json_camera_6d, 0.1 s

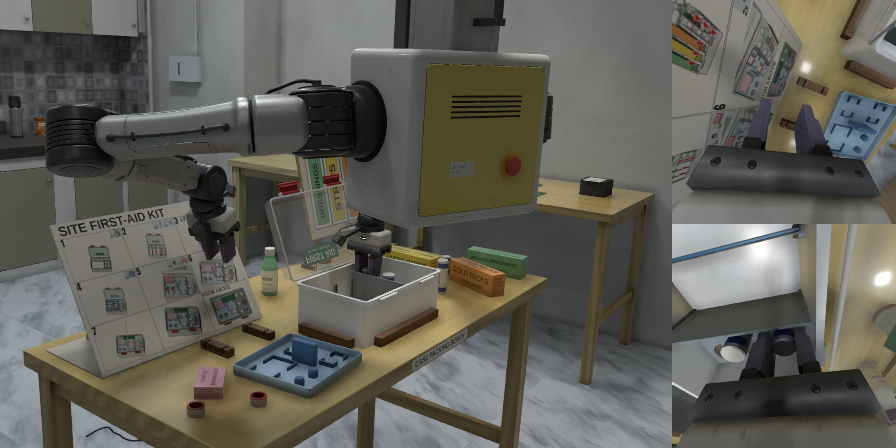R 78 113 1695, -3 97 23, -79 -17 59, 26. L -244 60 1482, 12 85 52, 89 13 -43, 32. Base. Camera 588, 3 -97 -23
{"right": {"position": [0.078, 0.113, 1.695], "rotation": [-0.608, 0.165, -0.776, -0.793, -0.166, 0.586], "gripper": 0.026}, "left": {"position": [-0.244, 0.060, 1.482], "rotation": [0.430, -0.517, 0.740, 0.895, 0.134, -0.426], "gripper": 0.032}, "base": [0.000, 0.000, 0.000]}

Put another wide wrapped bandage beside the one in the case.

{"right": {"position": [0.078, 0.113, 1.695], "rotation": [-0.608, 0.166, -0.776, -0.793, -0.166, 0.586], "gripper": 0.041}, "left": {"position": [-0.244, 0.060, 1.482], "rotation": [0.430, -0.517, 0.740, 0.895, 0.134, -0.426], "gripper": 0.032}, "base": [0.000, 0.000, 0.000]}
